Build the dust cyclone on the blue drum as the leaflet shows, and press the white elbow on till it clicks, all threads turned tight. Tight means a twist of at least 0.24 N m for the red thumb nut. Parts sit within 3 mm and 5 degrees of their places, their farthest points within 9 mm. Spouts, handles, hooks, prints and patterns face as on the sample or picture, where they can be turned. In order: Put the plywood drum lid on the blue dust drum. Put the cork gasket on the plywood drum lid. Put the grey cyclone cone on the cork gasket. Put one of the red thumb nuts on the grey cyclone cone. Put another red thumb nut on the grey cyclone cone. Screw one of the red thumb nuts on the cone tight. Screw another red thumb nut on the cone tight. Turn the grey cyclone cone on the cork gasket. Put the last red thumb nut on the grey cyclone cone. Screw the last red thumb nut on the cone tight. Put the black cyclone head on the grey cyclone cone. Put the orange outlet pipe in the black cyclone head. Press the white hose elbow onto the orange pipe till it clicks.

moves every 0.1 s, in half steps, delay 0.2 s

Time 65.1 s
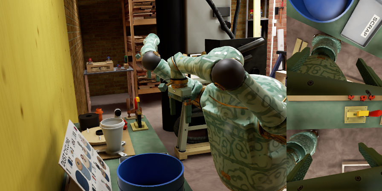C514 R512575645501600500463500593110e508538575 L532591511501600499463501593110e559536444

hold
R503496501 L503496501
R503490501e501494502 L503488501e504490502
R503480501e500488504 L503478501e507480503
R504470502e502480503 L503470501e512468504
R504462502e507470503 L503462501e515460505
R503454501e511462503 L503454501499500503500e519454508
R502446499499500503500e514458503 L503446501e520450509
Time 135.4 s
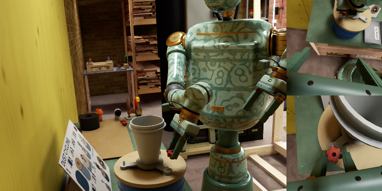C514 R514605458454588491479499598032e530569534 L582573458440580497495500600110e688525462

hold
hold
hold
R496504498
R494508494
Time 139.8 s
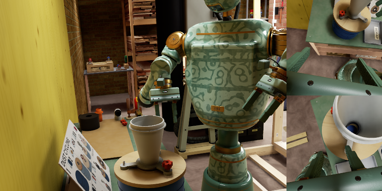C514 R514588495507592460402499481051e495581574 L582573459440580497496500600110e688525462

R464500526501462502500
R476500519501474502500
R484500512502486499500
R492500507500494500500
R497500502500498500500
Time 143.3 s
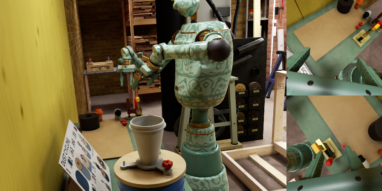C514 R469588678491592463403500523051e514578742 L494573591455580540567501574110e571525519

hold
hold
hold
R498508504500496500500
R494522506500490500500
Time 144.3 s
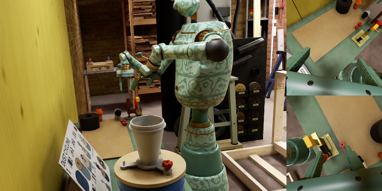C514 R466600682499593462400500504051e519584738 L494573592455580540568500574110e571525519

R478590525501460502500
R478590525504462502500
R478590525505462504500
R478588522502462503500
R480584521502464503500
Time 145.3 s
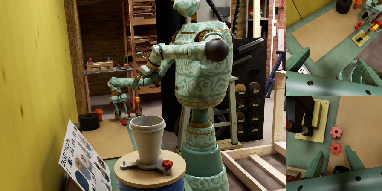C514 R457642692520594471417500444051e516585724 L493573591455580540568500574110e571525519

hold
hold
hold
R501508497504498502500
R500516496506496506500
R501524495507494508500
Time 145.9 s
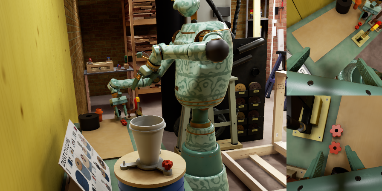C514 R456643692519594472418500443051e516585724 L493573591455580540568500574110e571525519

R504530495509494507500
R506532494
R506528494504498502500
R504520495501500502500
R503512498
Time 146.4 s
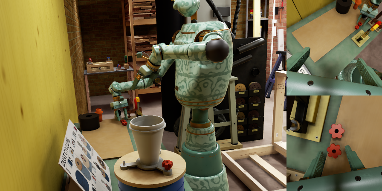C514 R457650690516596478421500439051e517586722 L494573591455580540568500574110e571525519

hold
hold
R500500500500500500477
hold
hold
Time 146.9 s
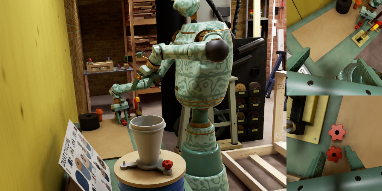C514 R458653690516596479421500439049e517586721 L493573591455580540568500574110e571525519

hold
hold
R500498500500500500495
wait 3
R501490502
R501478502
R500466500500502500500e509506499
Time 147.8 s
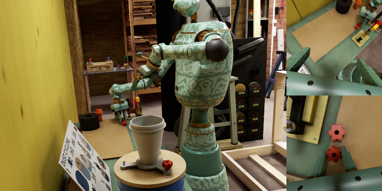C514 R457652690516596479421500439032e517586721 L493573591455580540568500574110e571525519

R499460498500506500500
R499454494500512500500
R497446490499520498500
R493436485499528498500
R489426478499532498500
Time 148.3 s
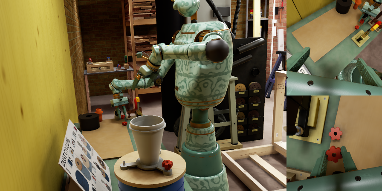C514 R457641689514596477415499447032e519587722 L493573591455580540568500574110e571525519

R488420472501534497500
R487418471501534497500
R487420471500536500500e487490478
R486422469500536500500
R486424469499534498500
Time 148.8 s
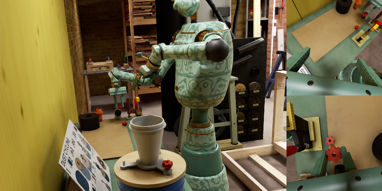C514 R454620682506596474403499475032e517586718 L493573591455580540568500574110e571525519

R486430473499532498500e467476511
R488440477499528498500e467472527
R492454484499522498500e471472529
R496468489499514498500e480480517
R498480492500508500500
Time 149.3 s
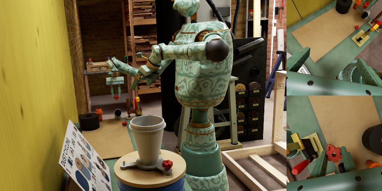C514 R450604675499596473400500502032e510580720 L493573592455580540568500574110e571525519

R498490497500504500500
R500496500
hold
hold
hold
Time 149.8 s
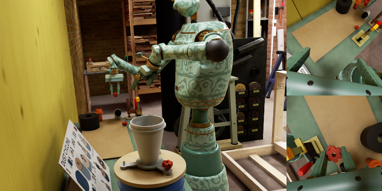C514 R450601674498596473400500506032e508579721 L493573592455580540568500574110e571525519

B500502500
B499505500
B499508500
B498511500
B498515500
B497518500
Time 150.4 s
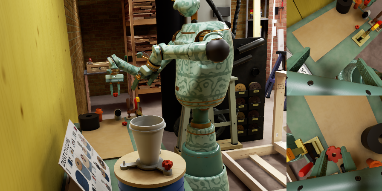C514 R451601672498596473400500506032e509579718 L494573589455580540568500574110e572525516

B497521500
B496524500
B496528500
B495531500
B495533500
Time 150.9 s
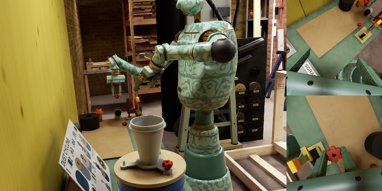C514 R454601662498596473400500506032e513579707 L498573579455580540568500574110e575525505

B494536500
B494538500
B494541499
B494543499
B493545500
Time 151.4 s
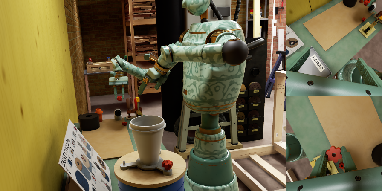C514 R460601644498596473400500506032e519579689 L504573561455580540568500574110e581525487

B492546500
B492548500
B492550500
B492551500
B492552500
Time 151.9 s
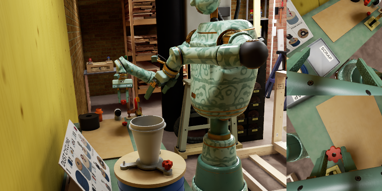C514 R468601621498596473400500506032e527579665 L511573538455580540568501574110e589525463

B492553500
B492554500
B492554500
B492555500
B492555499
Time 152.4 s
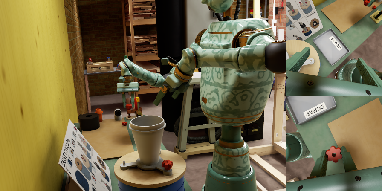C514 R477601594498596473400500506032e536579638 L520573511455580541568500574110e598525436

B491554499
B491553500
B492553500
B492552500
B492551500
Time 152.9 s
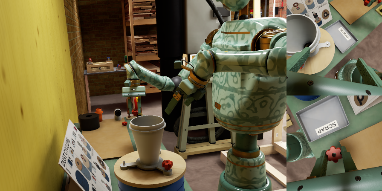C514 R486601566498596473400500506032e545579611 L529573483455580541568500574110e607525408

B492550500
B493549500
B493547500
B493544500
B493542499
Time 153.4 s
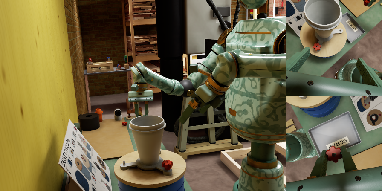C514 R494601541498596473400500506032e553579585 L537573458455580541568500574110e615525383

B494540500
B494538500
B495536500
B495533500
B495530500
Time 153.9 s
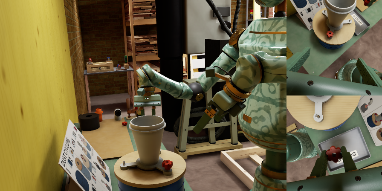C514 R501601520498596473400500506032e560579565 L544573437455580541568500573110e621525363

B496527500
B496524500
B497521500
B497518500
B498515500
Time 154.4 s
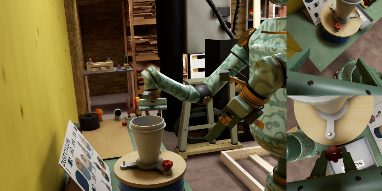C514 R505601506498596473400500506032e564579552 L548573423455580541568500573110e625525350

B498511500
B499507500
B499504500
hold
hold
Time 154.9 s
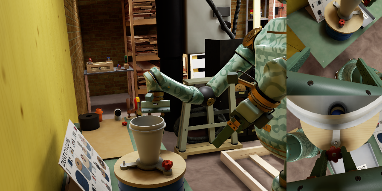C514 R507601500498596473400500506032e566579547 L550573417455580541568500573110e627525345

hold
R499502498500504500500 L495504508500498500460
R500504496500508500500 L487510517500496500460
R499506494500514500500 L475522532499494498460
R498510492500520500500 L464530545498492497500
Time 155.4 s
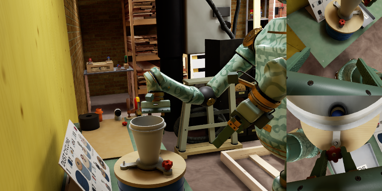C514 R507602500498596473400500508032e566579547 L550573418455580540567500574110e625526345

R497514490500526500500 L453540558496488498500
R497514490500526500500 L445546568496486498460
R498512492500522500500 L443548572498486497480
R497510495500518500500 L442550570499486498500
R498508497500514500500 L443552569499486498500
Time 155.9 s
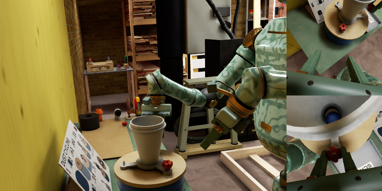C514 R506605497493596474404500527032e568581545 L538583432454582534560500580051e601533355

R501506497500510500500 L443550569498486497500
R502502499 L446550565498486497500
L450548560498486497500
L458544546497488499500
L467536534497492499500
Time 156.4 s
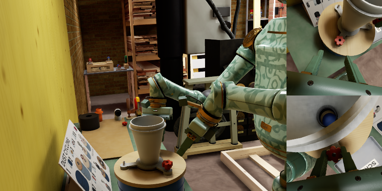C514 R506606497490596474407500536032e569582544 L523597450453584527550500587051e581542373

L477526521500494500500
L487516513
hold
hold
hold
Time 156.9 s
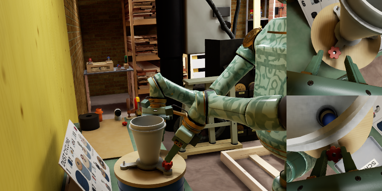C514 R506606497490596474407500536032e569582544 L516604457452585524544500590051e577546381

hold
L500500500
L500498500
L502498499
hold
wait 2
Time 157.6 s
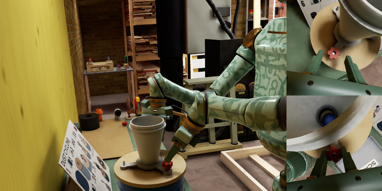C514 R506606497490596474407500536032e569582544 L516604457452585524544500590051e577546381

R499504498
R501510497
R501514497501500502500
R502516499
R500516500
R500516500
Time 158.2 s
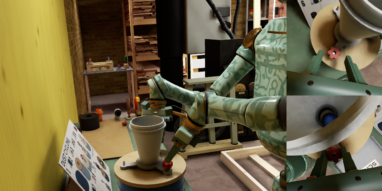C514 R506609496490596475407500536032e570583544 L516604457452585524544500590051e577546381

R500514500
R501512502
hold
hold
L500510500502500508495e508508493
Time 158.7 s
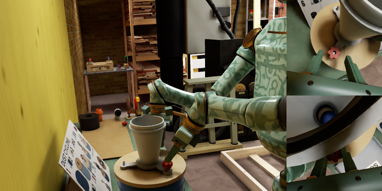C514 R506612496490596475407499536032e571583544 L516604457452585524544500590051e577546381

L500522500508500516500e520526486
R502500499 L503530501513500525500e532544483
R502500499502500499504 L501532502515500528500
R502508499e505504492 L497530502512500528500
R502514499 L496524505511500522500
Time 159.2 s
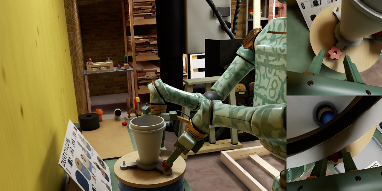C514 R506612496490596475407499536032e571583544 L516609457442576529544500590046e583554378

R502522499 L498514501505500513500
R502528499 L497506499
hold
hold
hold
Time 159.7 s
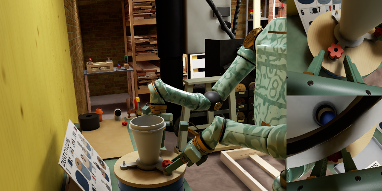C514 R506612496489596475407499536032e571583543 L516613457432566533544500590046e587560378

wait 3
L494502501
R501530497
hold
hold
L495502499
L495502499500500500495
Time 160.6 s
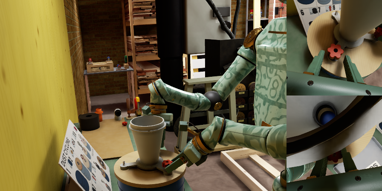C514 R506612496489596475407499536032e571584543 L516613458432566533544500590046e587560378

L499500505
L500500512
L486502515
L469502523502500499500
L458502527
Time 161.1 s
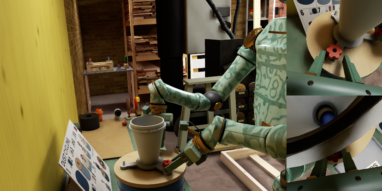C514 R506612496489596475407499536032e571584543 L515613459432566532543501590041e586561379

L457502526
L467500511
L480500491
L501502478
L522504475
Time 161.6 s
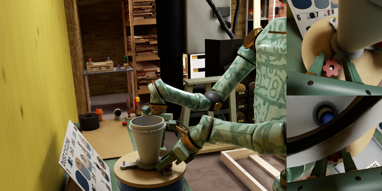C514 R506612496489596475407499536032e571584543 L507613462432566533544500590041e582560384

L532504476
L535504477e522498470
L526504493
L513504511
L491502524
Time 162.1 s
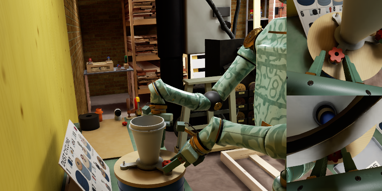C514 R506612496489596475407499536032e571584543 L515613457432565533544500590041e587560378

L469502523
L458502523
L457502526
L467500511
L479500492
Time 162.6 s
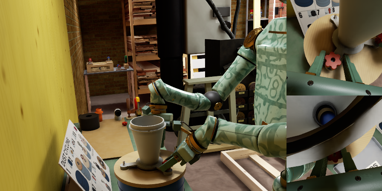C514 R506612496489596475407499536032e571584543 L509614462432566532543501590041e582560384

L500500481
L522502475
L534504475
L536504478
L526504493
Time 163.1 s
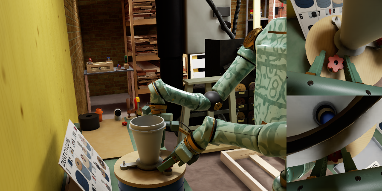C514 R506612496489596475407499536032e571584543 L512613459432565533544500590041e585560380

L513504511
L491502524e485498518
L469502523
L457502526
L457502526
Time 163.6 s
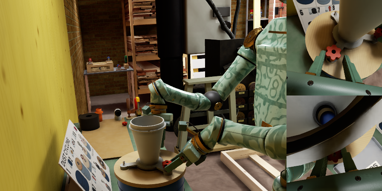C514 R506612496489596475407499536032e571583543 L513613460432566532543501590041e585561381

L467502511
L479500492
L500500481
L523502477
L534504475
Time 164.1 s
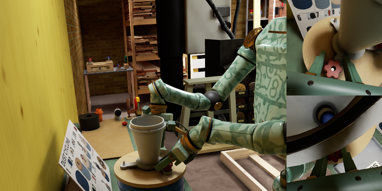C514 R506612496489596475407499536032e571583543 L508613461432566533544500590041e582559383

L536504478
L526504493
L513504511
L490504522
L468502524e473494525
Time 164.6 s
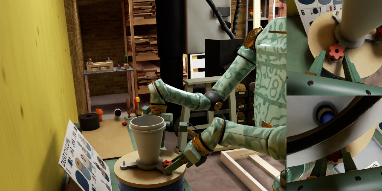C514 R506612496489596475407499536032e571583543 L516614458432566533544500590041e587561379

L457502526
L457502526
R501528497 L467502511
L479500492
L500500481
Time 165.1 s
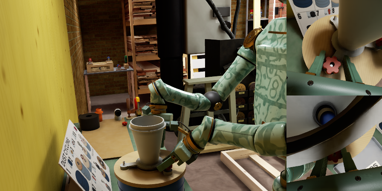C514 R506612496489596475407499536032e571584543 L508614462432566532543500590041e582560384

L523502477
L534502475
L536504478
L526504493
L513504511
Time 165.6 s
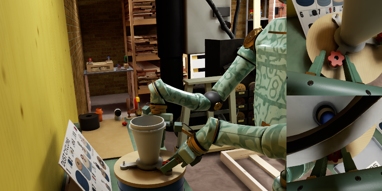C514 R506612496489596474407499536032e571584543 L514614458432565533544500590041e586561379

L491502524
L469502523
L459502525e472490531
L457502526
L467500511
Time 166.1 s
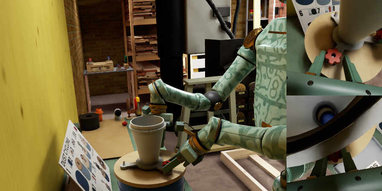C514 R506612496489596475407499536032e571584543 L511614461432566532543501590041e584561382

L480500491
L500500481
L522502478
L534502475
L536504478
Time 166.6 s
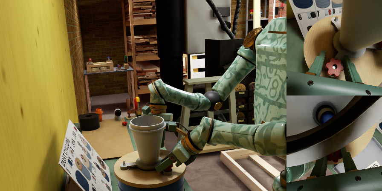C514 R506612496489596474407499536032e571583543 L509614460432566533544500590041e584560382

L526504493
L513504511
L492502521
L469502523
L459502525
